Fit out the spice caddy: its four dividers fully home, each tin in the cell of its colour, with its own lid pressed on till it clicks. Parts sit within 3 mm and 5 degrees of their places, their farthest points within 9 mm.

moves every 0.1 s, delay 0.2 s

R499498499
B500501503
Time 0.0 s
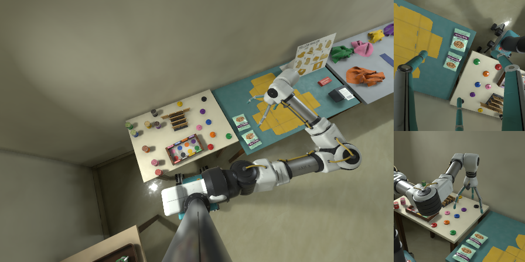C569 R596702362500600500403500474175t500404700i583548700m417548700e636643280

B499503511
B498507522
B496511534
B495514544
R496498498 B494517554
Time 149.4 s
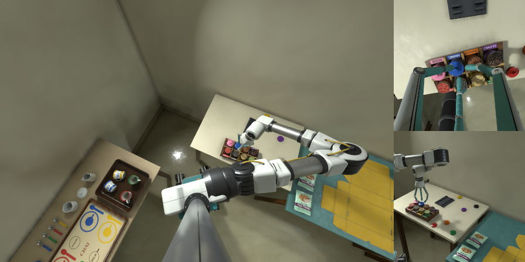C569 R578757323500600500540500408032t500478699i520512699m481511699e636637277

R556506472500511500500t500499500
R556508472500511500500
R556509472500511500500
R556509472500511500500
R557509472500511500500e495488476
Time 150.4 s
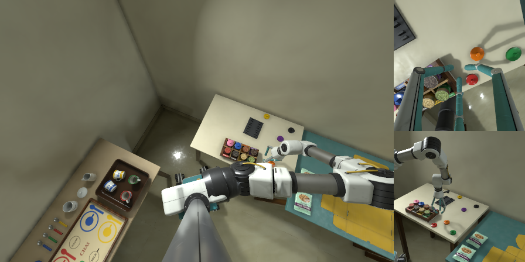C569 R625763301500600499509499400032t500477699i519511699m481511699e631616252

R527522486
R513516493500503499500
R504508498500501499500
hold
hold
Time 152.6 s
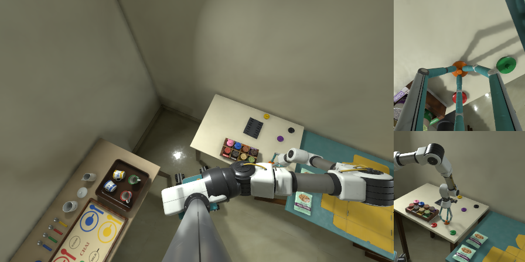C569 R638778294500600500500500400018t500485700i513507699m487507700e634625253

R497498500t500505500i500501500m504498500
R494489502499501500500t500504498i494497497m506496497
R489477505499502500500t500509496i487492494m512492494e496490492
R477466511500504500500t500510495i484490493m515491493
R464460516500505500500t500508497i488493496m511494496
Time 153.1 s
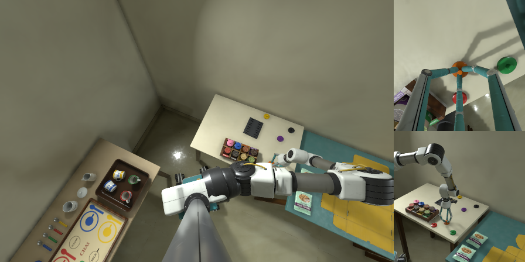C569 R638778294500600500500500400011t500490700i512507700m490506700e634625253

R453461522500506500500
R448464525500507500500t500508497m512494495e494483512
R445468527500508500500i487493495e497489512
R444471527500508500500e500496511
R444472527500508500500t500509497i486492495m513493495
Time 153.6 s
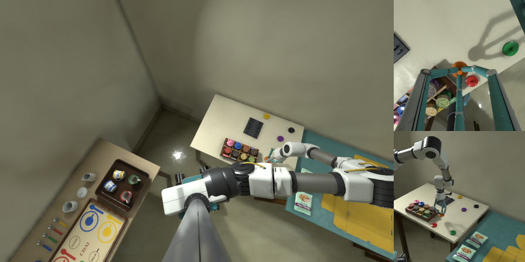C569 R624763301500600500493500400009t500491699i510506699m491505699e631614253

R444474527500508500500
R443476527500509500500
R444481526500509500500t500510497i485492494
R453492522500507501500m514492494
R465502517500505501500
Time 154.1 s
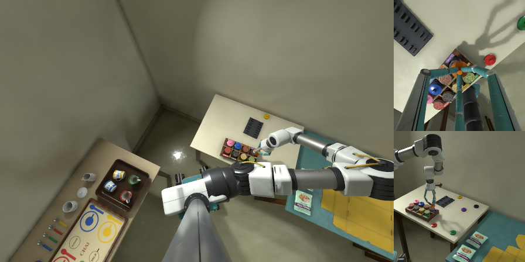C569 R602752313501600500481500402009t500491699i510506699m491505699e631614259

R479506509i484491493m515492494
Rt500511496
Rm516492494
Ri484490493m516492493
R499499499i483490493
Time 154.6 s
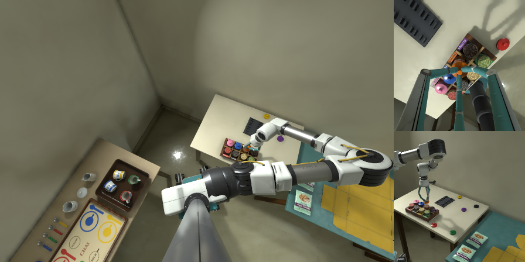C569 R588751319500600500474500403008t500491699i510506699m491505699e634622268

Rt500512496m517491493
hold
hold
R500499498
hold
hold
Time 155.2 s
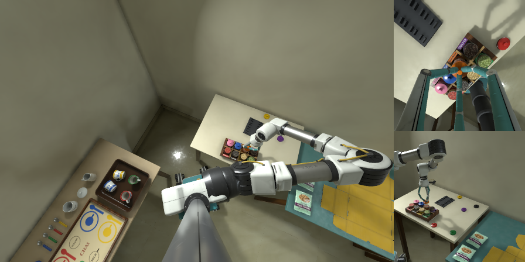C569 R588751319500600500474500403008t500491699i510506699m491505699e634622268

hold
hold
R498507499
R498515500500500499500
R498522500
R499523500
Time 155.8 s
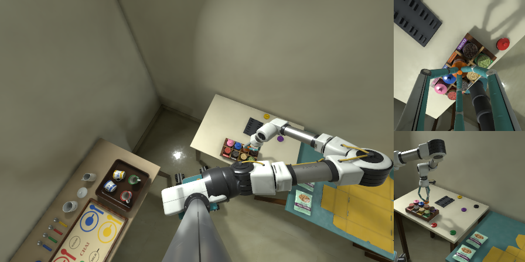C569 R588752319500600500474500403008t500491699i510506699m491505699e634622268

R499520500
R498515499
R499513499
R498512499
R499513499
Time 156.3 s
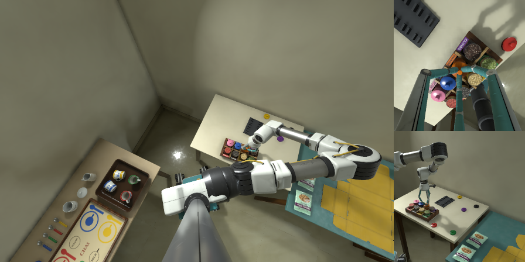C569 R588761319500600500474500403008t500491699i510506699m491505699e635628273

R499516498
R499517498
hold
hold
R500516499
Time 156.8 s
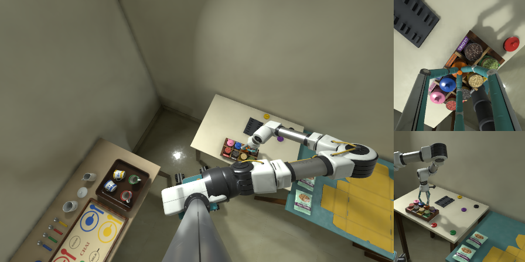C569 R589762320501600501474501403008t500491698i510506698m491505698e636630275

hold
hold
R500511499t500506498i491495497m508495497
R500507499t500499500i500500501m500500501
R500504499i501500500m499500500
